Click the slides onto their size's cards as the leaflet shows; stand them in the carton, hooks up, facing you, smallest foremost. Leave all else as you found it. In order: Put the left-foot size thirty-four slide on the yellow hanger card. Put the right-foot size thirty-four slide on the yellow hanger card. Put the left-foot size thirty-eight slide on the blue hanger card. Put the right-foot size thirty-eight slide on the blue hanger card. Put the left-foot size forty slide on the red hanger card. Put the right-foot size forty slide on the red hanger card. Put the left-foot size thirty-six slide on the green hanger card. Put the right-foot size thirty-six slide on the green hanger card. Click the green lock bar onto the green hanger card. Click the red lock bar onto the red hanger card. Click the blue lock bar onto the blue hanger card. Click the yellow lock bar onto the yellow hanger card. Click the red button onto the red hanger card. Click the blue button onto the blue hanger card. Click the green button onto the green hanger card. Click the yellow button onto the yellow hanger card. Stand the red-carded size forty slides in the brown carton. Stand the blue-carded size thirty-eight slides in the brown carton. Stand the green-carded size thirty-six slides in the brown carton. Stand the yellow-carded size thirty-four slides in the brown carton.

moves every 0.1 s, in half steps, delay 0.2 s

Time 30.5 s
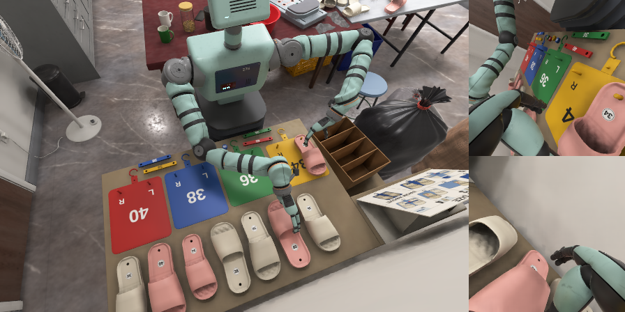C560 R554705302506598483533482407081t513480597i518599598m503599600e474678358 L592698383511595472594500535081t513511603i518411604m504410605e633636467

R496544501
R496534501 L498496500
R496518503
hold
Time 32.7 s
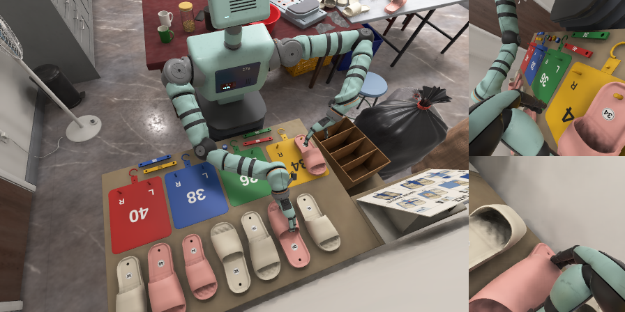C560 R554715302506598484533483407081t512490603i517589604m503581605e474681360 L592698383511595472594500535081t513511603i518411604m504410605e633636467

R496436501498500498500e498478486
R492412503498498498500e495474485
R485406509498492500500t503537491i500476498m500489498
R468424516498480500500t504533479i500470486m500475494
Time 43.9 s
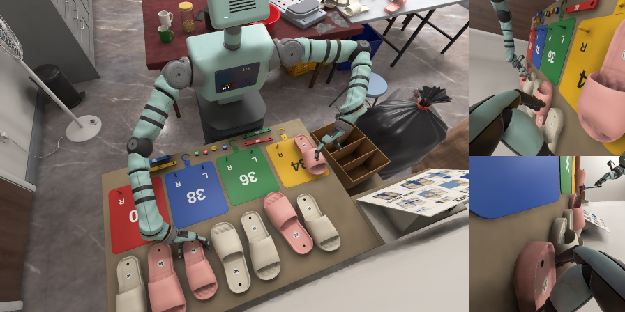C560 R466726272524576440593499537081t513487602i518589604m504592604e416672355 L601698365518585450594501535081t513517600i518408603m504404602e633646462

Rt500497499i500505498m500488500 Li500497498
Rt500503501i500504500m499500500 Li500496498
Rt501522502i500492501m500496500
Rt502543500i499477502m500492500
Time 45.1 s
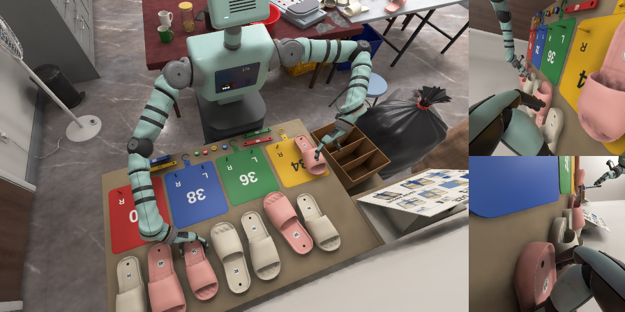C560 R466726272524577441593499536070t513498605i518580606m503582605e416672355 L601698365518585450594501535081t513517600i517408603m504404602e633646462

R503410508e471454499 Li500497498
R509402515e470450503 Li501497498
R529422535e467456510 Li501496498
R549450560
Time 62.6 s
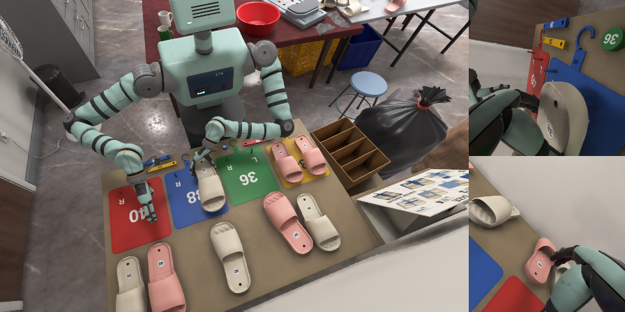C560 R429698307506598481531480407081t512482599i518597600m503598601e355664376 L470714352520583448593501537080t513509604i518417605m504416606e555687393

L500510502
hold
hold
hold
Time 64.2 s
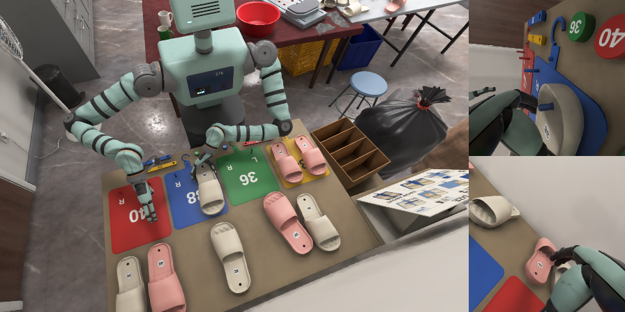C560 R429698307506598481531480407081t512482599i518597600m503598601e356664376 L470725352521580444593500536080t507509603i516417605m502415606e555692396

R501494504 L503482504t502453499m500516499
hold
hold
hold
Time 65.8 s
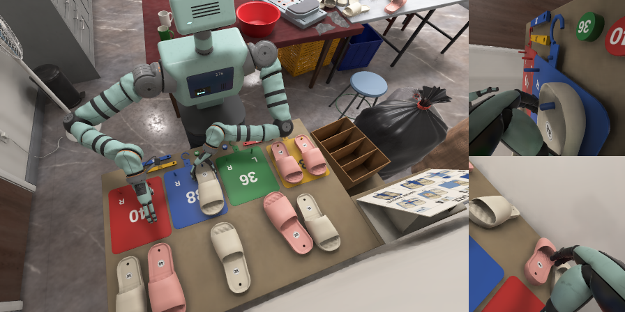C560 R429698307506598481531480407081t512482599i518597600m503598601e355664376 L470723351521580444594500535080t510509603i518417605m504415606e555691395

Lt500501500i500499500m500498500
Li500498500m500497500
Lt501505497i500490496m500491496
Lt502505497i500490496m500493497
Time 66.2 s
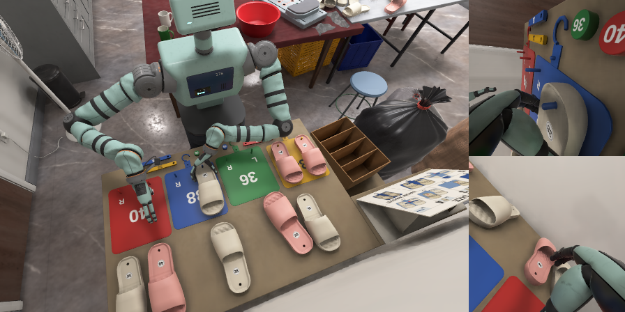C560 R429698307506598481531480407081t512482599i518597600m503598601e355664376 L470725351521580444594500535081t510513602i518415605m504414606e555691396

Lt502503498i500492497
R512498498 L501486504t500499500i500498499
R540500487 L501460504i500502500
R569504475 L504434501i500502501
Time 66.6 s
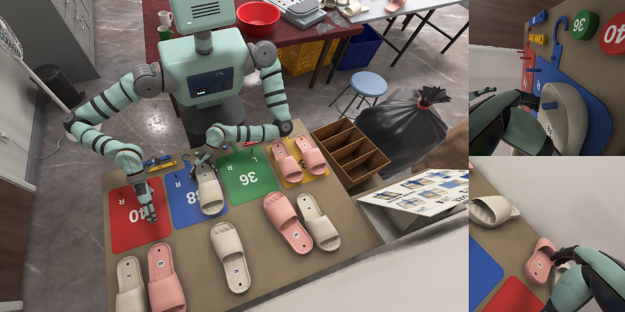C560 R429698307506598481531480407081t512482599i518597600m503598601e355664376 L470724351521580444594500535081t512517600i518405601m504406603e555691396

R588506468 L506414501e503462473
R598506466 L520410500502500502500t502500500e513454473
R601504465 L549426501i500501500
R604504467 L575450501505500503500
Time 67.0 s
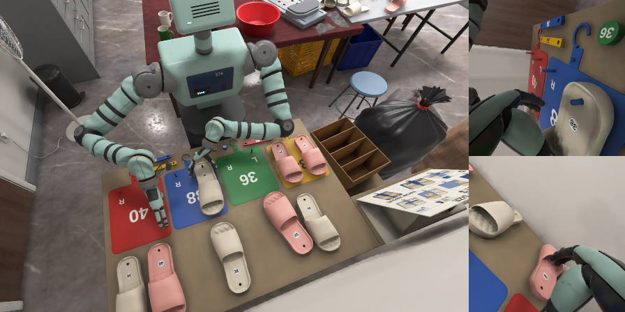C560 R442700302506598481531480407081t512482599i518597600m503598601e367673366 L471712351521580444594500535081t511515601i518406602m504406603e555686392

R604504467 L593472499507500503500
R601504465 L600488500507500503500
R599506464 L602494500507500503500
R599506464 L601494498506498501500
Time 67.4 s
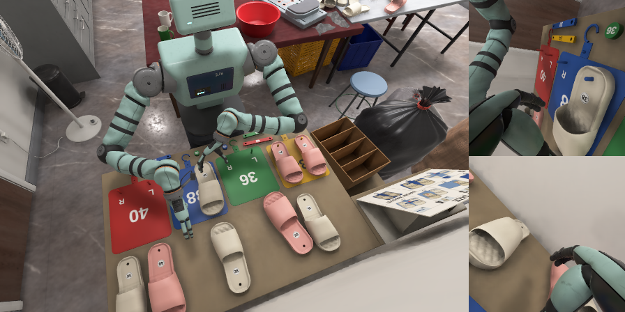C560 R464702293506598481531481407081t512482599i518597600m503598601e388680353 L485700351519582447594501535081t513515601i518407602m504406603e569678394

R600506466 L599494498508498501500
R594508467 L600494500509500503500
R578512472498498498500 L600492500507500503500
R556512482 L599494498507500503500
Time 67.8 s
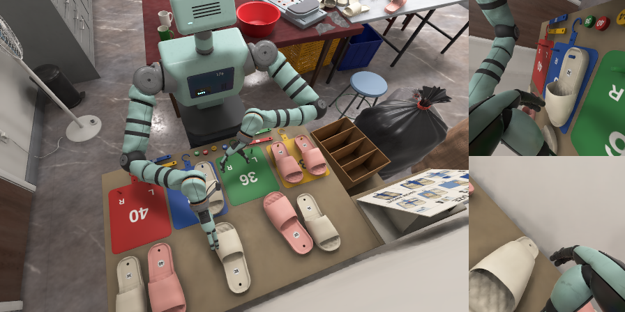C560 R487704285505598482532481407081t512481599i518597600m503598601e410681346 L507700351518585451594501535081t513515601i518407602m504406603e588671407

R525504491 L597494499507500503500
R504500499 L597494499506500501500
L597492499506500501500
L593492497507500503500
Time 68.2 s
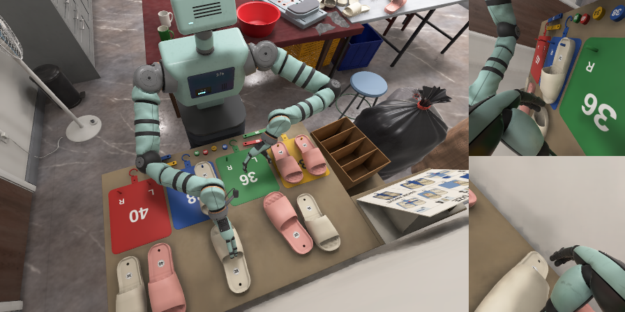C560 R499706280506598481532480407081t512481599i518597600m503598601e423680344 L530699351515588455594502535081t513515601i518407602m504406603e601660423

L581494498506500501500
L561496499504500499500
L529496501502500500500
hold
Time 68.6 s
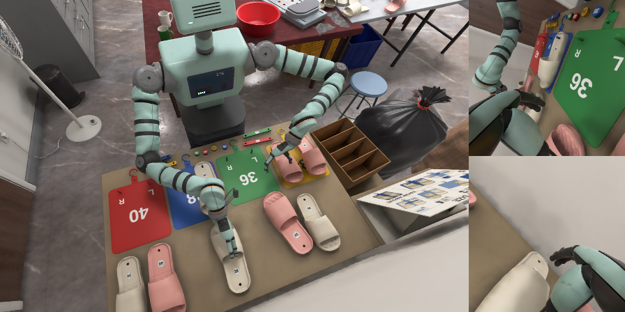C560 R499706281506598481532480408081t512481599i518597600m503598601e423680344 L550698350513590460594502534081t513515601i518407602m504406603e606652435

hold
hold
hold
R496496501
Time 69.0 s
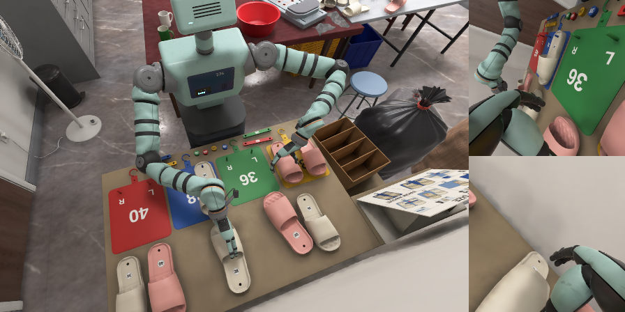C560 R499706280506598481532480408081t512481599i518597600m503598601e423680344 L554698350513591460594501534081t513515601i518407602m504406603e606651437

R494496499 L496498501
L494498501
hold
L498498502
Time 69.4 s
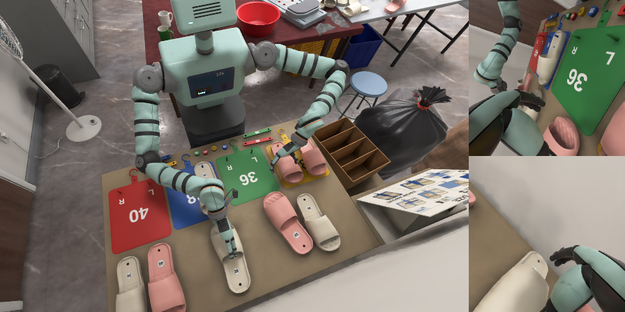C560 R499706280506598481532480408081t512481599i518597600m503598601e423680344 L554698350513591460594501534081t513515601i518407602m504406603e606651436

hold
R498504502
R498526500498500498500
R498546498
R498548498
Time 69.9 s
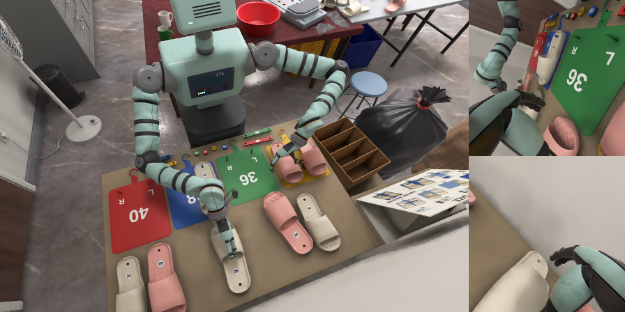C560 R499707280506598481532480408081t512481599i518597600m503598601e423680344 L554698350513591460594501534081t513515601i518407602m504406603e606651436

R496540501
R496520503
hold
R498496502
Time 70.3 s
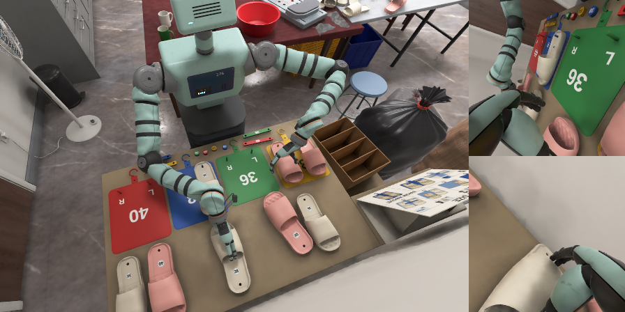C560 R499717280507598480532479408081t512481599i518597600m503598601e423684347 L554698350513591460594501534081t513515601i518407602m504406603e606651436

Rt500503502i500496502m500496502
Rt500509505i500491505m500490504
Rt500512505i500488505m500487504
Rt500512504i500501499m500488503
Rt500501500m500490501
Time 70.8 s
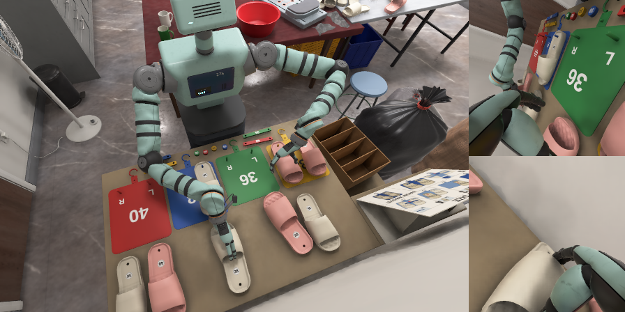C560 R499718280507598480532479408081t512484601i518595601m503595603e423684347 L554698350513591460594501534081t513515601i518407602m504406603e606651436

Rm500489500
Rt501497499m500488500
Rt501506501i500495502m500499500
Rt501521503i500487504m500499500
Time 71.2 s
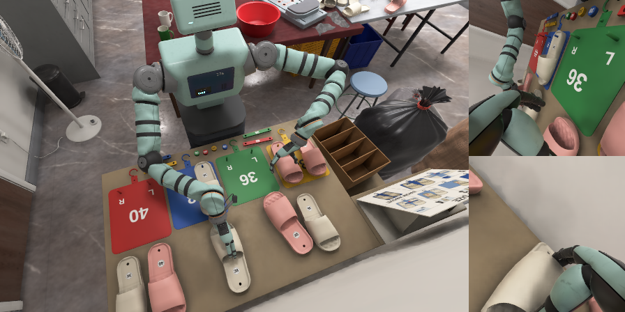C560 R499718280507598480532479408081t512489603i518595601m503581605e423684347 L554698350513591460594501534081t513515601i518407602m504406603e606651436

Rt501535503i499480505m500496500
Ri499482504m500490500
Rt500535502i499478506m500483499
Ri500476506
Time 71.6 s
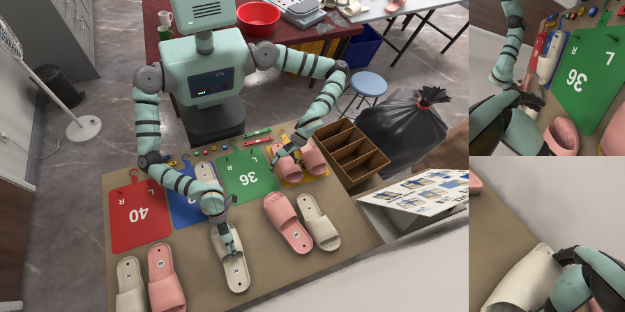C560 R499718280507598480532479408078t513494604i518590602m503580605e423684347 L554698350513591460594501534081t513515601i518407602m504406603e606651436

Rm500485499
Rt500538501i500475505m501488499
hold
R498494500
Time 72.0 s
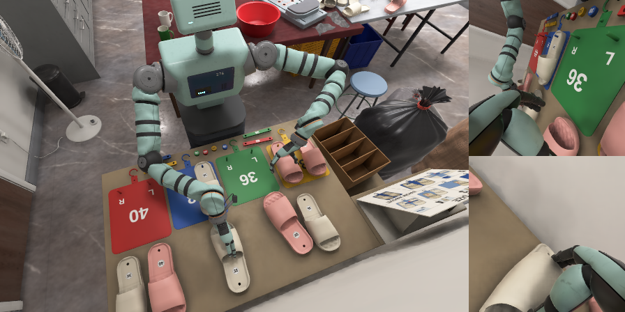C560 R499717280507598480532479408080t513491604i518591603m503576605e423684347 L554698350513591460594501534081t513515601i518407602m504406603e606651436

R498488502
hold
hold
R496496503500498500500
R493500505500486500500e483490495
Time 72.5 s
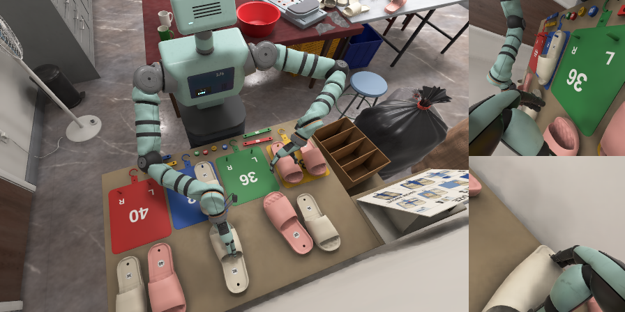C560 R499716280507598480532479408080t512491604i518590604m504576605e423684347 L554698350513591460594501534081t513515601i518407602m504406603e606651436

R489504508500474500500t501539502i499477505
R488500510500468498500
R490498510500466498500
R489500508500466500500
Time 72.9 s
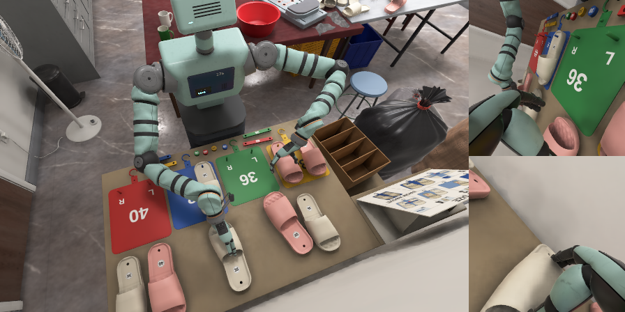C560 R498717280509598481541479411079t512491604i518590604m504576605e419682346 L554698350513591460594501534081t513515601i518407602m504406603e606651436

R489500508500464500500i499477505m500491500
R489498508500464500500
R489498508500466500500
R489498508500466500500
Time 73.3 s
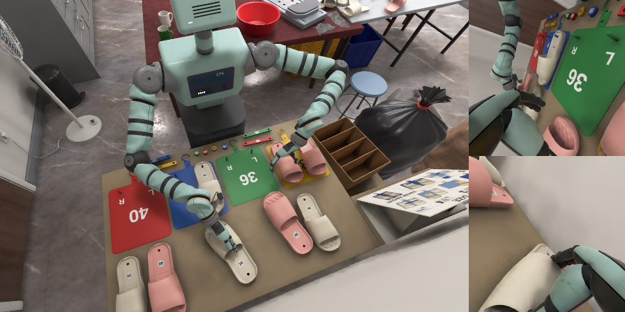C560 R496717282514598484563479425081t512490603i518591603m504575605e412679345 L554698350513591460594501534081t513515601i518407602m504406603e606651436

R489498508500466500500
R489498508500466498500
R489498508500464498500
R489498508500464500500
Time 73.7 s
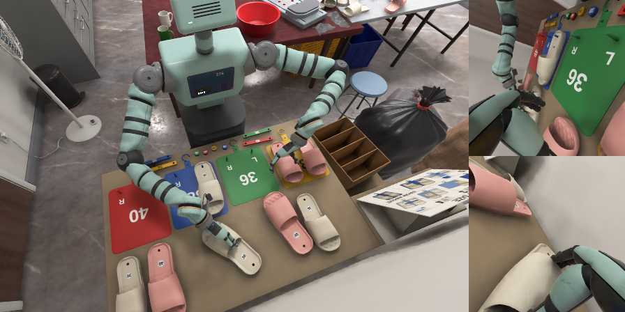C560 R495717284517598488580480443081t512490603i518591604m504576605e408675343 L554698350513591460594501534081t513515601i518407602m504406603e606651436

R491498508498466500500
R491498508498466498500
R491498508500466498500
R491498508500466500500
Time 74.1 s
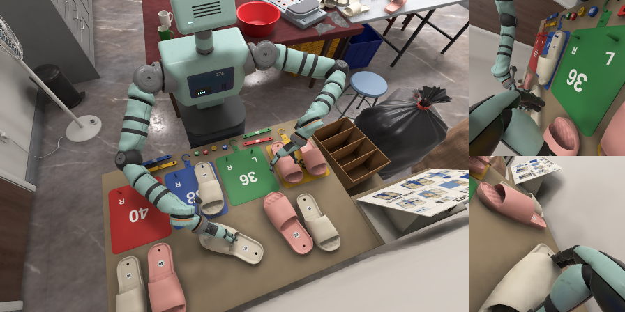C560 R493717285519598493592479466081t512490603i518591604m504576605e408674343 L554698350513591460594501534081t513515601i518407602m504406603e606651436

R491498508500466500500
R492498510500466498500
R492498510500466498500i499479505
R491498508500466500500
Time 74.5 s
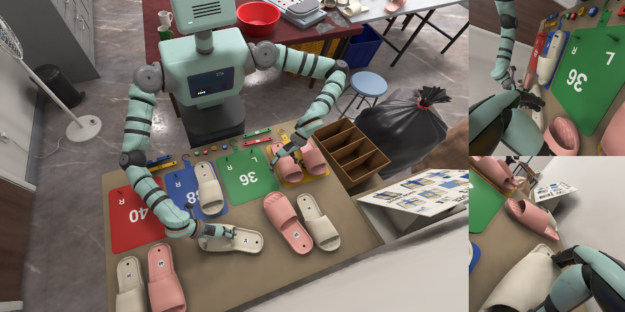C560 R491717287521598498597479491081t512490603i518591604m504576605e412675342 L554698350513591460594501534081t513515601i518407602m504406603e606651436

R491498508500470500500
R495498505500482500500
R496498503
hold
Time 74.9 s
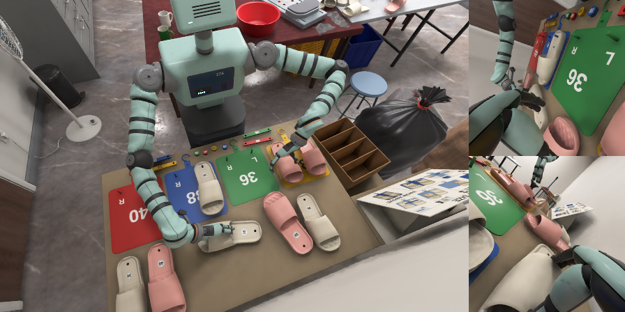C560 R490717289521598504597479516081t513490603i518592603m504576605e419673341 L554698350513591460594501534081t513515601i518407602m504406603e606651436

hold
Rt500530504i500484505m500493500
Rt500510502i500495502m500497500
Rt500499500i500501500m500501500
Ri500501499m500501500
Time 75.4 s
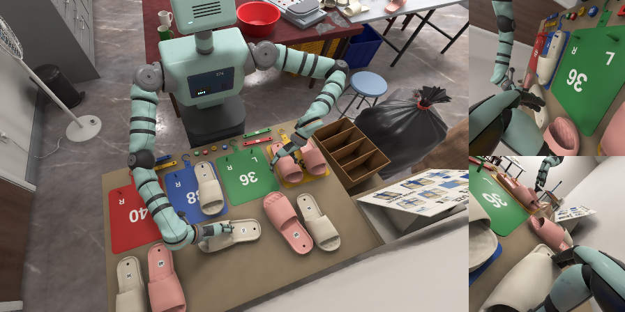C560 R489717289520598505596479518081t513489603i518592603m504576605e420672341 L554698350513591460594501534081t513515601i518407602m504406603e606651436

Rt500499499i500502499m500502500
Rt500499499i500502498m500502500
Rt500495497i500507495m500508500
Rt502490494i500510492m500517497
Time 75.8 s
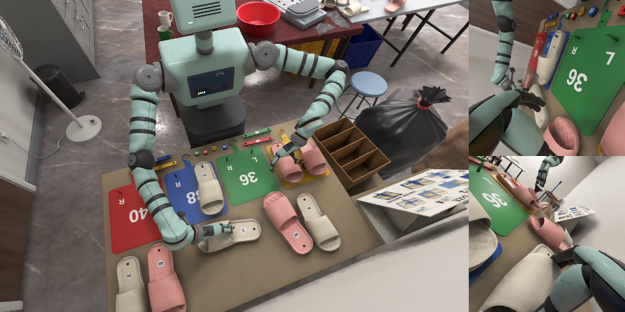C560 R489717289520598504596479518081t513486602i518594602m504578605e420672341 L554698350513591460594501534081t513515601i518407602m504406603e606651436

Rt499492495i500512490m500518495
Rt499497498i500504496
Rt500502501i500498501
Rt502503502i500494505
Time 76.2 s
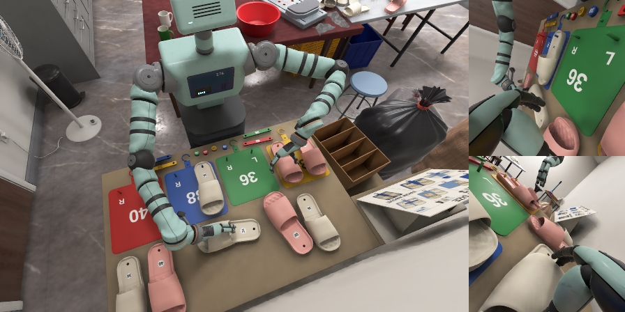C560 R489717289520598504596479518081t513478597i518603595m503594602e420672341 L554698350513591460594501534081t513515601i518407602m504406603e606651436

hold
Rt500501500
Rt498501500
hold
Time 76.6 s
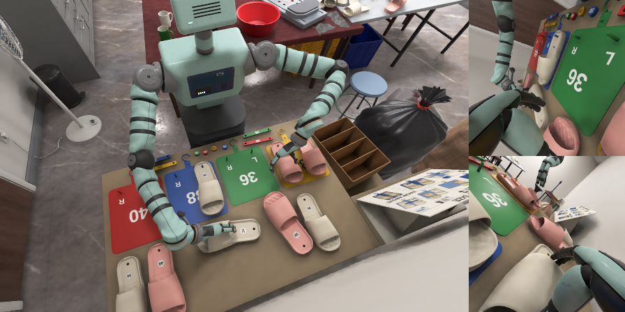C560 R489717289520598504596479518081t515481599i518598599m503598601e420672341 L554698350513591460594501534081t513515601i518407602m504406603e606651436

Rt499500500
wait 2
R501468504498502500500 L516496507
R503442504498508500500t500502501i500498501m500498501 L535496514
R509440506499522504500t500504502i500495502e468476492 L540496517
R518452507497536509500t500501501i500498501 L538498518
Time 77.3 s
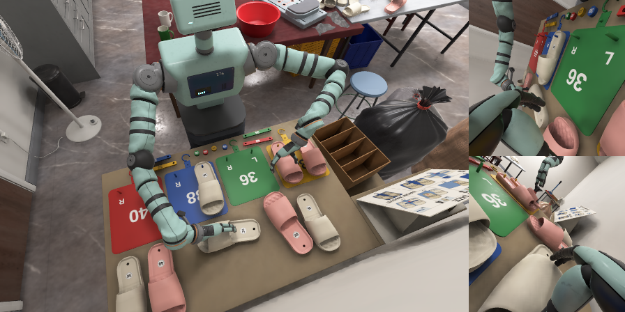C560 R490715289520598504596479518081t513481599i518598600m503598601e418672341 L555698351513591460594501534081t513515601i518407602m504406603e606650438

R522472508496544511500t500505502i500495502m500498500 L524498510
R526490508496548511500t500512504i500491503m500495501
R528496507496550509500t500499499i500501499m500501500
R528496507494550509500m500502500
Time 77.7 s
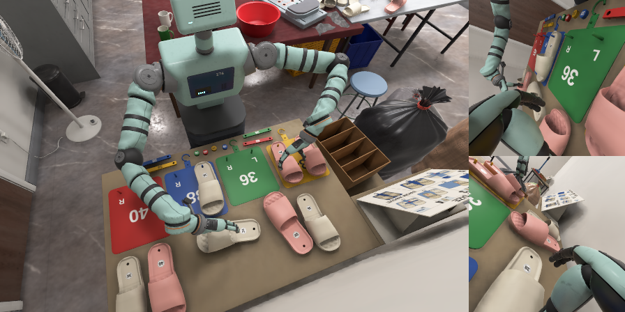C560 R493705290514599497599486494081t513484600i518594601m503596602e411667339 L563698354513591460594501534081t513515601i518407602m504406603e607648443

R526496508494550511500i500506498
R526496510496550511500m500501500
R528496507496550511500t500499500i500501500
R528496507494550511500
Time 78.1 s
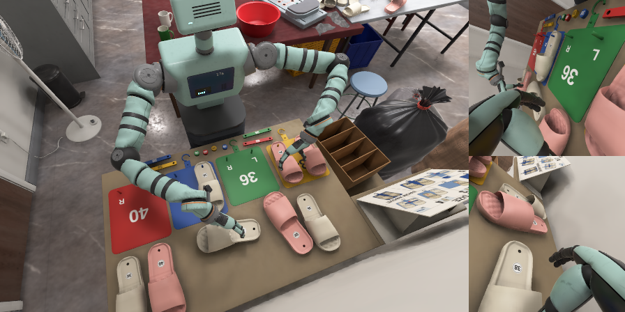C560 R499705290503599490590493458081t513484600i518595601m504596602e411662338 L563698353513591460594501534081t513515601i518407602m504406603e607648443

R527496505494552511500
R527496505494552511500
R525496506494552513500 L498496502
R525498506494550513500
